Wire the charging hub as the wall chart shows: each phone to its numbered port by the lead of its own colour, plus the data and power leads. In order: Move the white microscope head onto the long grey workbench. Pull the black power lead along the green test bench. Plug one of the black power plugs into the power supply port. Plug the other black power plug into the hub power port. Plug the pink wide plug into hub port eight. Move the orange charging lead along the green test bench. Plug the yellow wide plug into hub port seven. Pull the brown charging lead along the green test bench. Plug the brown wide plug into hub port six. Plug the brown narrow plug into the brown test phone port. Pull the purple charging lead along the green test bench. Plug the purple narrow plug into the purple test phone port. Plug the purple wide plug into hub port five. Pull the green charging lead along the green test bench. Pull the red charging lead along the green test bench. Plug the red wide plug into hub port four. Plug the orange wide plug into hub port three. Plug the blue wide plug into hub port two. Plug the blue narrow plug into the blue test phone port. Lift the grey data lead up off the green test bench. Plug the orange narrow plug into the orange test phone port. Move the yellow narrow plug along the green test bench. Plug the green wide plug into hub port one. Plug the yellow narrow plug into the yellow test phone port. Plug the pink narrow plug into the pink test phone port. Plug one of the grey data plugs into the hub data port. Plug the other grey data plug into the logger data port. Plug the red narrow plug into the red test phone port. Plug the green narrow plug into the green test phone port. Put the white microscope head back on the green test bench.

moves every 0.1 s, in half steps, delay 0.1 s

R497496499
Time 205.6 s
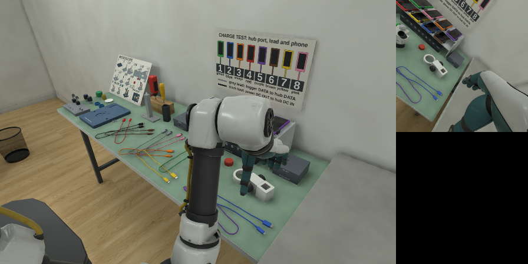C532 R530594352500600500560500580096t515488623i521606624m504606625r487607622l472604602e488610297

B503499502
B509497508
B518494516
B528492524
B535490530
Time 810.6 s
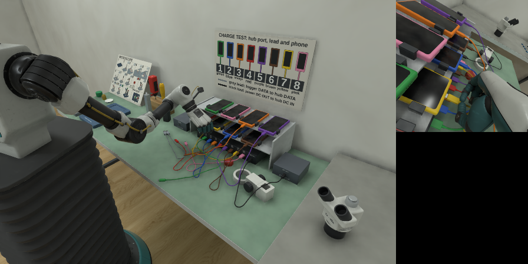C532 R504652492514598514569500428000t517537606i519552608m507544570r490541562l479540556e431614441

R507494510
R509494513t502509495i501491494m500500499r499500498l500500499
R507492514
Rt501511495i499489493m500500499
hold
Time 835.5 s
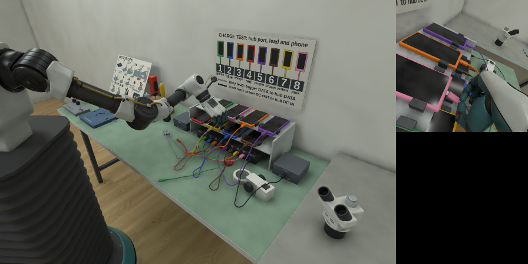C532 R522639493518597516568500427000t517538606i519552608m507543569r490540560l479540555e444596440

R503488501t502513493i503487491m500500497r500501498l500501498
R502492503t503515491i504485489m500500497r500501498
Rt503517490i504484488l500501499
Rt504519488i504482486m500501498r499501499l500501499
hold
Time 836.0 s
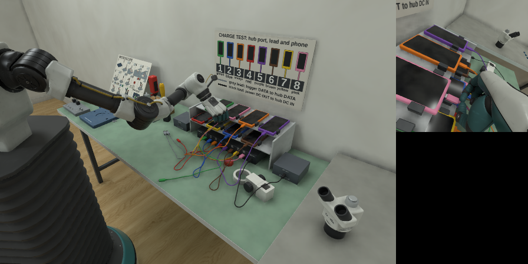C532 R522637492518597516569500428000t516538606i519552609m507543564r490541557l479541552e445595439

Rm500501499r500501499
R502494503r500501499
R504494507
R506494508
R507494510
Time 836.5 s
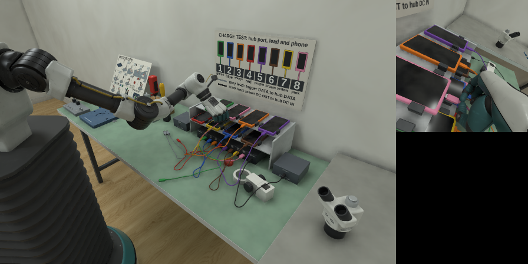C532 R522637492518597516569500428000t516538606i519552609m507545563r490542556l478542551e444595440

R508494512
R509496513
R508496512
hold
hold
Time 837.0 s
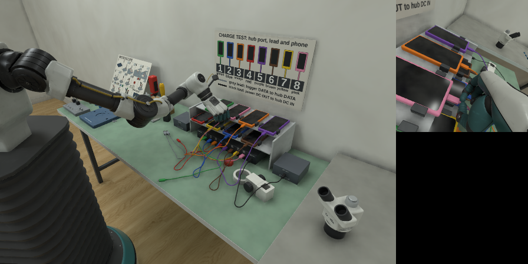C532 R523637493518597516569499428000t515538606i519553609m507545563r490542556l478542551e444595443

hold
R502494503t505516490i504484487m500500501r500501500
R496494498500500500500t504508495i502493493m500499505r500499504l501499503
R496496498t503497501i500505498m500499509r500498508l501497505
Rt502494501i499509499m500498508r500499506l500498504
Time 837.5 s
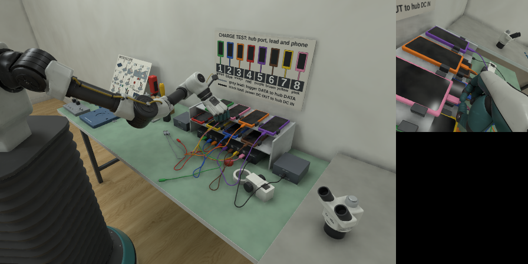C532 R523637493518597516569499428000t516538606i519553609m507544564r490542557l478541552e444595441

R497490499t501493501i497510500m499500506r500500503
R492484496t501493501i498508501r500500502l500500502
R476468492500496500500t500483501i498514500m500501502r500500502
R457456490497490499500t497482506i497519508r500500502
R431476501496478501500t496484507i498515507l500500502
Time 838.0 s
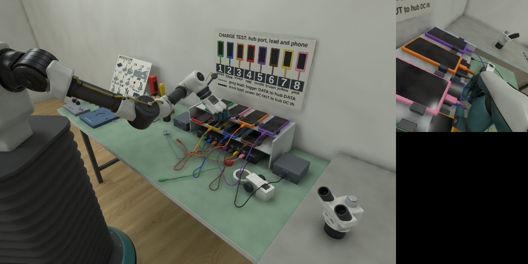C532 R521634493518597516570499428013t518527607i517567608m506544574r490541564l478539557e446594437

R409506515494468502500t497490506i499510506r500499501
R404526525494462502500t498495503
R413534532494462502500
R418536533493462500500t501499500
R426532533493462497500
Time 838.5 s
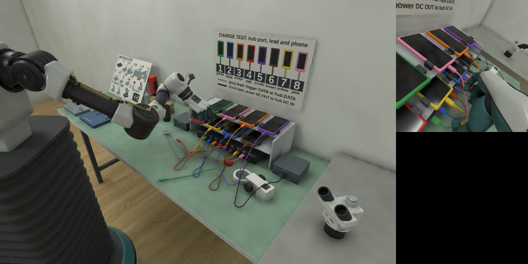C532 R500636497513598516587496451039t513509615i515584616m506544574r490540566l478539559e446597424

R428530533495460496500t501500500
R428530533497462495500
R430534532497462495500
R428538533497462495500
R430540535498462494500
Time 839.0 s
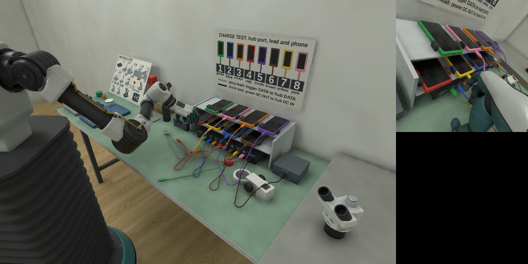C532 R481646506512598515598491485039t515509615i515584616m506544574r490540566l478539559e433611423

R433538537498462494500
R440534543498462494500
R448530549499464496500
R462532544501470497500
R479530533501478497500
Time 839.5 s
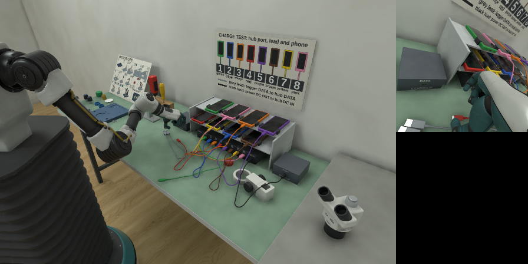C532 R464656517511598516597485520039t515509615i515584616m506544574r490540566l478539559e417622425

R489518517502488499500
hold
hold
hold
hold
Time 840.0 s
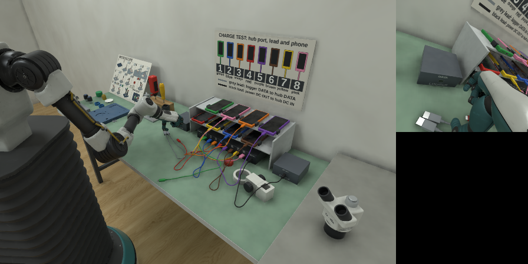C532 R461661522510598518594484530039t515509615i515584616m506544574r490540566l478539559e414624426

R498498501
R501498502
R501498502
hold
hold
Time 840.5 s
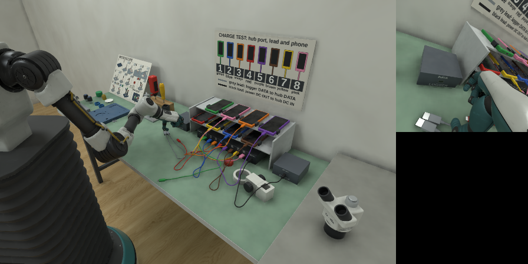C532 R461661522510598518594484530039t515509615i515584616m506544574r490540566l478539559e414624427

R496516505499498498500
R494534509499496498500
R494532506
R497524502
R499520498
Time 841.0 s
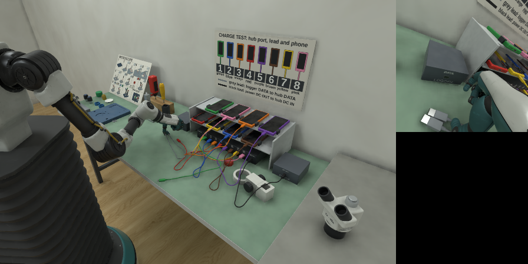C532 R461667523511598518593484532039t515509615i515584616m506544574r490540566l478539559e411625428

R499518498
R499510498
R494502499
R484500498
R472500497
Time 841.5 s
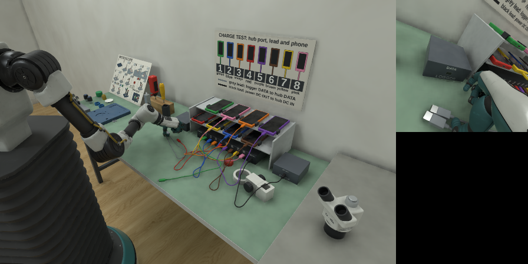C532 R461670523511598518593484532038t515511615i515584616m506544574r490540566l478539559e410625429

R463500498
R462500497t501498501
R462500497t501497501
R465500497
R477500498t500496501
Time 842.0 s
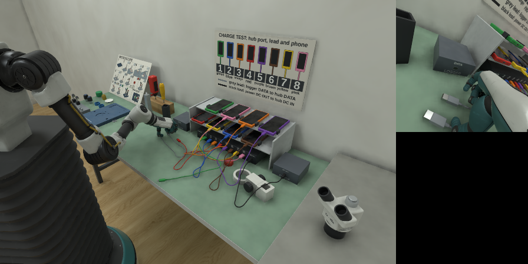C532 R452670523511598518593484532038t515511615i515584616m506544574r490540566l478539559e404627428

R490496499
R497482499
R501466497502498503500t500502496i500495492
R509464492511494509500t501513490i501488491
R514474486517492518500t501513491i501489493
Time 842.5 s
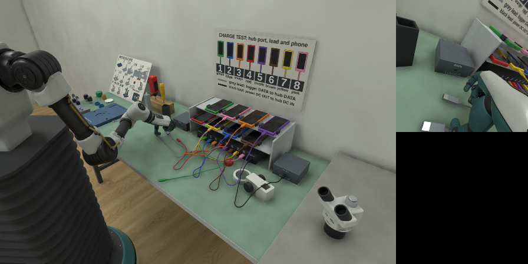C532 R450666523508598520593485533036t515511614i515580612m506544574r490540566l478539559e403628427

R518486481519490521500t501510495i501490498
R519494482522490522500t501503499i501495500
R519502482523490523500i501496500
R516502484520492523500t500501500i500498500
R509498492512496514500t500503500
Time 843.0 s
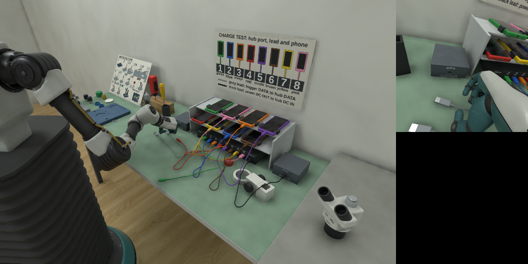C532 R455665518487592538592497539018t517522607i517568608m506544574r490540566l478539559e421620412

R502496496503498505500t500504500
Rt500502499i500497499m500500499
R498498501t500502500i500499500m499500500
R498500504t500502499i500497499m500500499l501500500
R491506516500496500500t500501500i500499500m500500501
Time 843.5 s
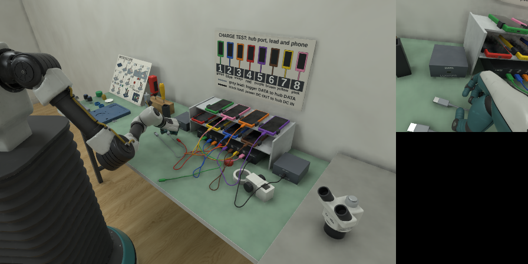C532 R455665518482590540591500541013t517527606i517566607m506544574r490540566l478539559e426616409

R486512529500494500500t501504499i501496499m500500498r500501498l500500499
R482520538500492500500t501501500i500501500m500500501r500501500l500500501
R484524537499492498500r500500501l500500501
R488526525i499502501
R494526509502498499500
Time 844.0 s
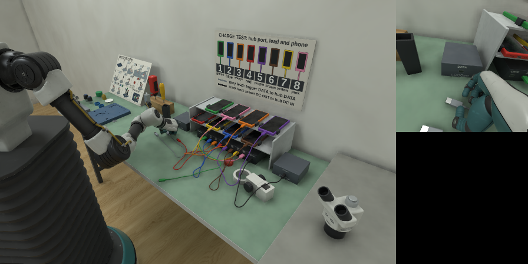C532 R452670526480590539589500546010t518529606i518565607m506544574r490540566l479539560e419621416

R497522499
R499514498500500500500
hold
R497502499
Rt500504500i501495500
hold
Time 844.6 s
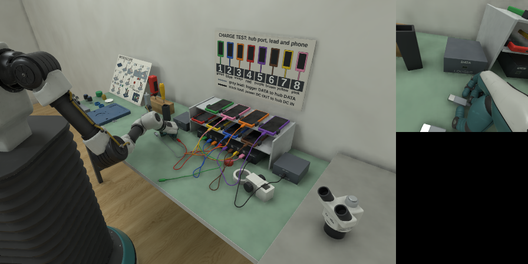C532 R452674526480590539589499546010t518529606i517565608m506544575r490540566l479539560e416623419

hold
Rt499502500i500495500
Rt499502501
Rt500500501i499500500
Rt500504498i501495497m500500498r500500498l500500499
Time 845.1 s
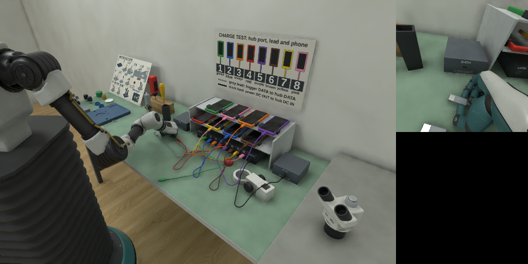C532 R452674526480590539589499546003t518533606i518559608m506544575r490540566l479539560e416623419

Rt501511494i502489493m500500497r500500497l500500497
R499500498t501516491i503484490m500500497r500500497l501500497
R499490498m500500497r500500497l501501497
R499480498t501517491i503483490m500500497r500500497
R499460498t501513494i502486493m500500497r500500497l500500498
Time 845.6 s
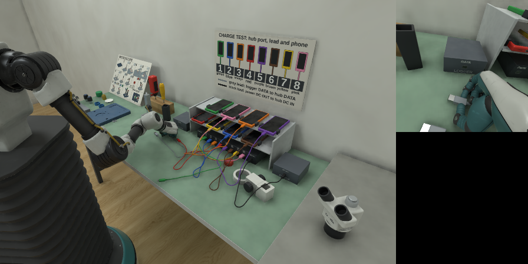C532 R452674526480590539589500546002t518534606i520559607m506544571r490540563l479540557e416623419

R499446496t500508496i500490495m500500497r500500497l500500498
R499442496t501507496i502492495m500500497l500500498
R499450496i502492495m500500497r500501497l500501498
R499470498m500500497l500501498
hold
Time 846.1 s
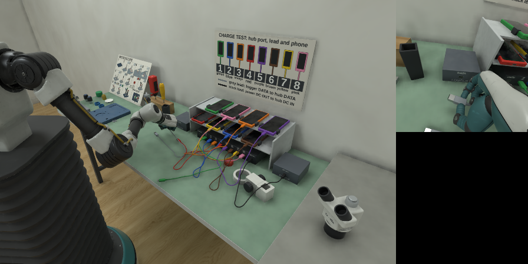C532 R452662525480590539589500546002t518534606i518558608m506544566r490540559l479540553e422619415

Rm500501498r499501499l500501498
hold
R500492500
R504468495500506500500r500502499
R512446489500516500500
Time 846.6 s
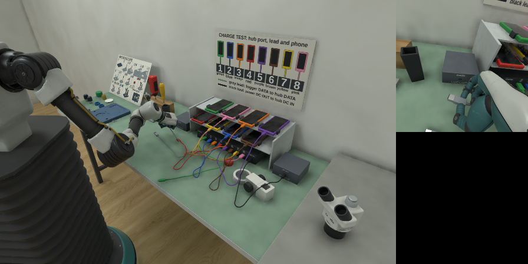C532 R452660525480590539589500546003t519534606i519558608m506545563r490542557l478542551e423618415

R529444476502536499500
R547458462501554497500
R555474456499564498500t500509495i501490494
R558486457499566498500t500511494i502488493
R558496457499566498500t501513493i503487492
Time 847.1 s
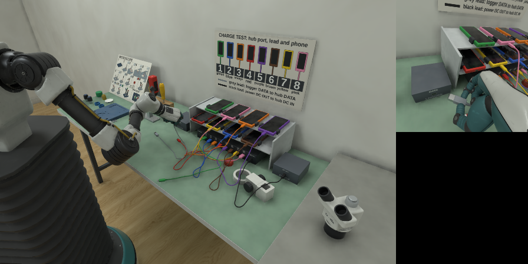C532 R464650517499590544600499504003t519534606i518558608m506545563r490543556l478542551e428615414

R556502458499568498500t501515492i503485491
R559510458499568498500t501517491i504484490
R557524460498566497500t501518490i504483489
R554552469498558497500
R549578480499550498500
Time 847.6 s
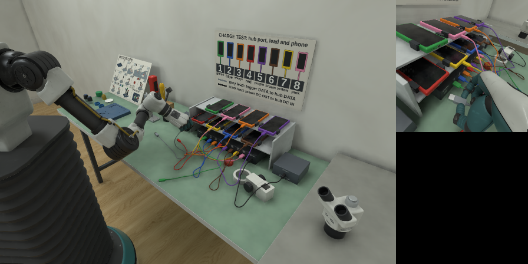C532 R481654506525590536585498447003t519534606i518558608m506545563r490543556l478542551e426617423

R536578496499530498500
R523560509499514498500
R510532508
hold
Rt501516491i504484490
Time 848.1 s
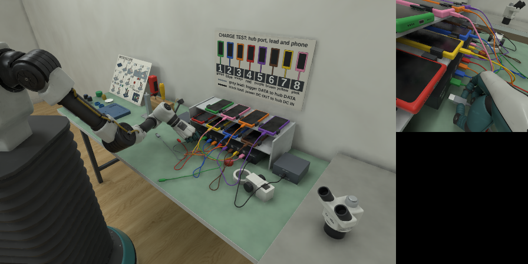C532 R489669505532590530572497431003t519534606i518558608m506545563r490543556l478542551e420619436

Rt500511494i502488493m500501499r500500499
R498498501t500507496i502492496
R503498505499496498500
R506496508496494498500i502492495
R507496507
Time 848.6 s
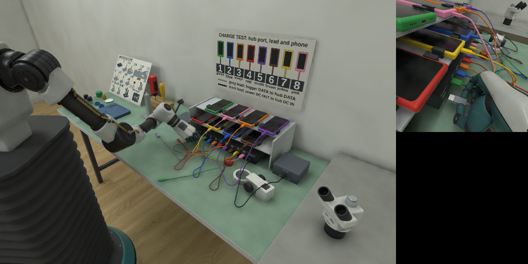C532 R490670506532590530574496433003t518534606i519558608m506546562r490543555l478542550e420619436

R506496506
R504494507
R504494507
R504496507
R506496508502500499500t500509496i501491495
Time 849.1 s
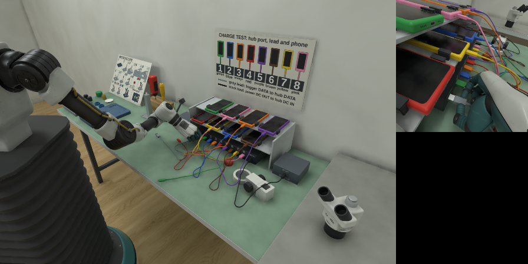C532 R491669508532590529574495433003t519534606i519558608m506546562r490543555l478542550e420618439

R507496507502504499500t500510495i502489494
R508496509500508500500t500512493i502488493
R509496511500512500500t501514492i503486491
R507496510500514500500t502516491i504485490
R507494510502510499500t503517490i504483489
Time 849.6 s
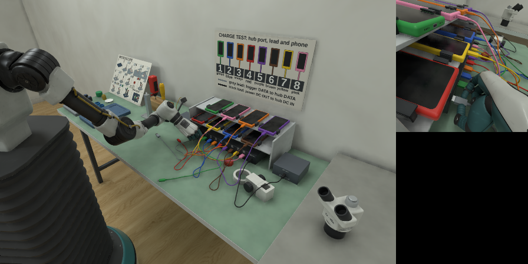C532 R493669509535590527569495428003t517534606i518558608m506546562r490543555l478542550e419617445

R509494511
R511494512t504517490
R511496512
hold
R504496507
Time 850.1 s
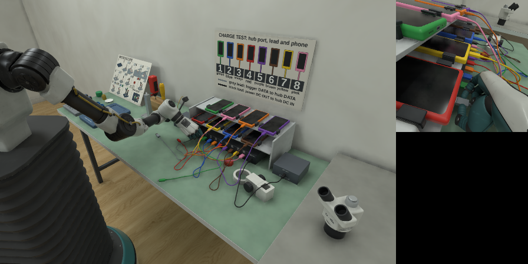C532 R494669511536590526567495426003t516534606i518558608m506546562r490543555l478542550e418615449

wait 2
R502496503t503509496i502491495
R498498501500500500500t501500500i500499500
R497498499t500498501i500502500
Rt499495501i499504500
R499494498t500493500i499508499m500499503r500499502l500499501
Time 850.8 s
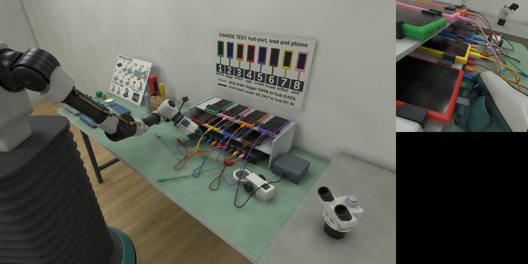C532 R494669511536590526567494426005t516533607i518559608m506546562r490543555l478542550e418616449

R496486498t501496500i499508500m500498507r500498506l501498505
R492466491500498500500t502499500i499508500m500498507r500499504l500499504
R482446488500492500500i499504500m500499507r500497504l501498504
R463440491501478502500i500499500m500500505r500499505l500499504
R443444494501462502500i500497500l501499504
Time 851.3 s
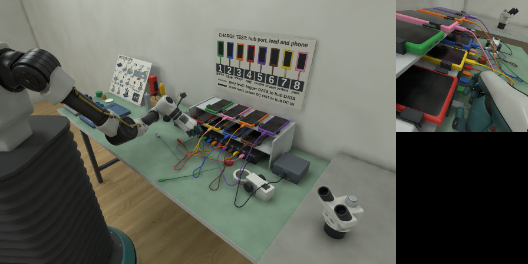C532 R491661510535590527570494429013t517528607i517569607m506543571r490540561l479539556e420617444

R432460499501448502500m500500502r500501503
R428478504501440502500r500500502l500500502
R426492508501436502500
R427496510502436503500
R427496510501438504500
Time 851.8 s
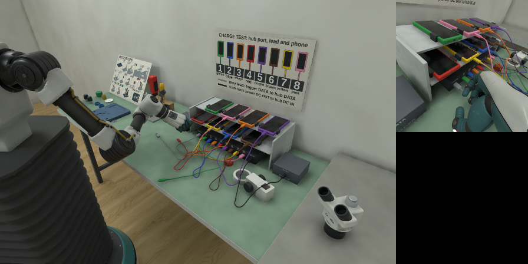C532 R472655511516590541596496472011t517528607i517566608m506543574r490540566l478539560e423619421

R426498511499438503500
R427500513501436502500
R427502513501436504500
R428512512501438504500
R430524513499438503500
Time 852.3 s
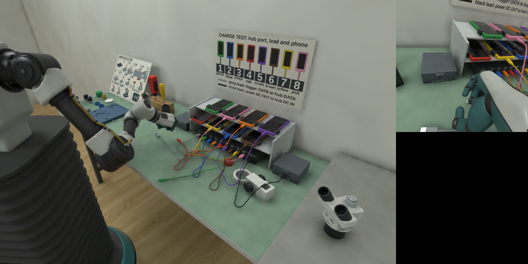C532 R452655514488590542595499530011t517528607i517566608m506543574r490540566l478539560e426615406

R449538510499454503500
R471546507501474502500
R488536503
R496514501500496500500
R498500501
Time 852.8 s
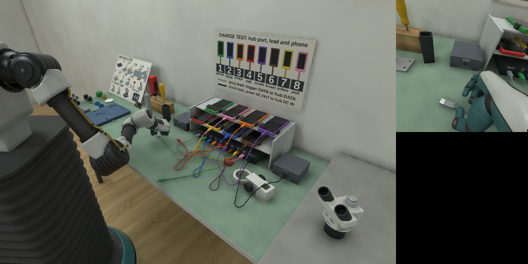C532 R442665515476590537583500556011t517528607i517566608m506543574r490540566l478539560e422617403

hold
hold
R493510512500502500500
R485524524
R483532526500502500500
R487536516
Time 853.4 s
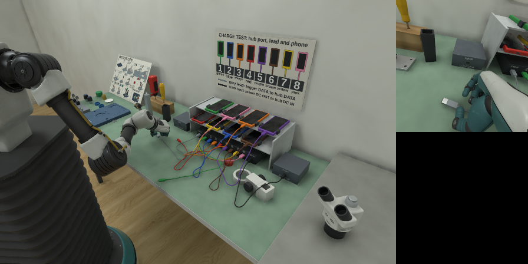C532 R441668518476590536583500556011t517528607i517566608m506543574r490540566l478539560e418620406

R493530507
R498520501
R499510498
hold
hold
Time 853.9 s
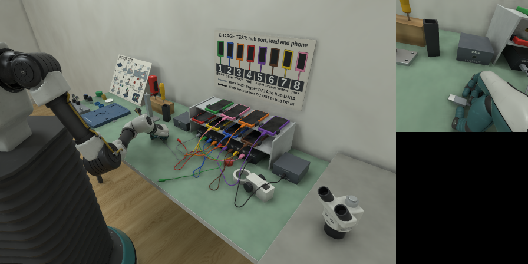C532 R439674520476590537583500555011t518528606i517566608m506543574r490540566l478539560e412624410

Rt500503500i501497500
Rt500504500i501495500
hold
Rt499503500i500496500
Ri500496500
Ri500496501
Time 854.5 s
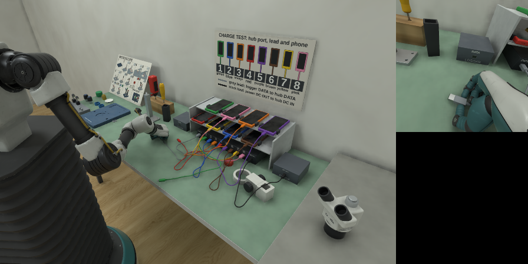C532 R439674520476590537583500555005t518532606i518561607m506543574r490540566l478539560e412624410

Rt500499500i500499500
Rt500507497i501493496m500500498r500500498l501501498
Rt502514493i503488492m500500497r500500497
Rt502517491i503485491m500500497r500500497l501500497
Ri502483490m500500497r500500497l500500497
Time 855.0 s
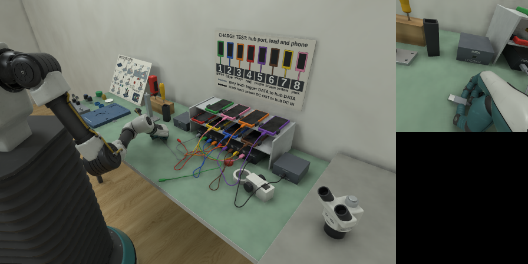C532 R439675520476590537583500555002t518534605i520558607m506543572r490540564l479540558e412624410

R500488500t501517491m500500497r500500497
R501476497m500500497r500500497l500500498
R501456497t502515492i503485491m500500497r500500497l501501498
R501444497t501510495i502489494m500500497l501501498
R501458497t501508496i502492495m500500497r500501497l500501498
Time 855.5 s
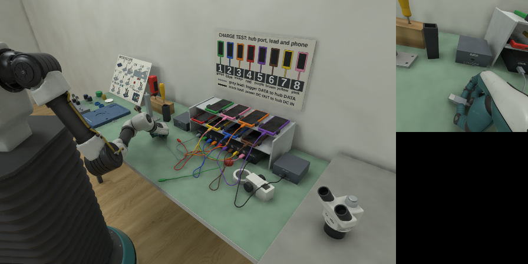C532 R439670519476590536583500555002t518534606i518559608m507543567r490540560l479540554e415622408

R499482498m500500497l500500498
Rm500501498l500501498
Rr499501499
hold
hold
